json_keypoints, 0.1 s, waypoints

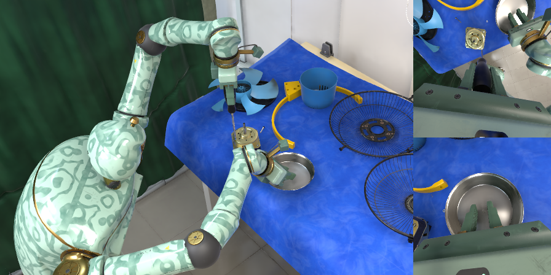R 687 213 36, 50 45 -74, 67 -74 0, 22. L 528 292 266, 0 0 -100, 12 -99 0, 29. Camera 741 -851 1253, -18 69 -70, 98 14 -12
{"right": {"points": [627.3, 158.7, 124.5, 672.7, 228.8, 35.7, 701.0, 197.7, 35.6]}, "left": {"points": [528.8, 291.8, 385.5, 531.2, 267.3, 265.5, 525.4, 315.9, 265.5]}}

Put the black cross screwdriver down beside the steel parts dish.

{"right": {"points": [623.1, 155.5, 138.1, 668.6, 226.0, 49.7, 697.1, 194.9, 49.7]}, "left": {"points": [528.5, 292.3, 386.3, 529.9, 282.0, 266.3, 527.4, 301.8, 266.3]}}
